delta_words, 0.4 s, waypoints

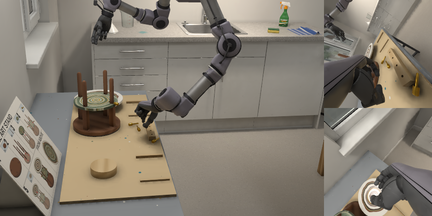R -328 485 2001, -11 65 -75, -44 65 63, 27, tips 16 26 124, 22 68 126, 5 67 125, -11 40 66, -27 38 59. L -66 743 1547, -47 88 -3, 29 12 -95, 11, tips 16 -28 108, 22 -65 110, 5 -44 74, -11 -40 66, -27 -38 60. Base. Camera 1629, 1 39 92, 100 -3 0

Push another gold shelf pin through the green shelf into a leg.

R right 0 open 1t500499500i500500500m500500500r500500500l500500500 L right 12 down 8 near 8 tipaway 7 ccw 12 tipright 11 open 1t500500500i500499500m500500500r500500499l500500500 B500500500
